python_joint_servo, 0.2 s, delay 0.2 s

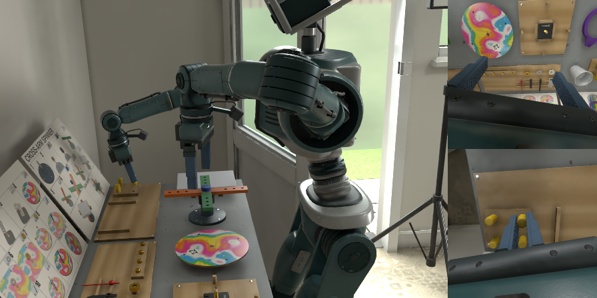R joints 75 35 -88 51 86 -92 6, 540 -336 891, -25 -5 -97, -18 98 0, 14. L joints 138 60 -124 133 -67 82 -131, 318 229 1108, 0 0 -100, 27 96 0, 110. Torso joints 454. Base. Camera 321 1279 1507, -5 -95 -31, -100 7 -3
right.servo_j([1.311, 0.612, -1.543, 0.894, 1.505, -1.601, 0.109])
right.gripper.move(0.014)
left.servo_j([2.415, 1.047, -2.167, 2.314, -1.170, 1.435, -2.294])
left.gripper.move(0.110)
torso.move(0.454)
base.move(0.000, 0.000, 0.000)

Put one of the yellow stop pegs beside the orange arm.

right.servo_j([1.311, 0.810, -1.505, 1.411, 1.521, -1.659, 0.425])
right.gripper.move(0.000)
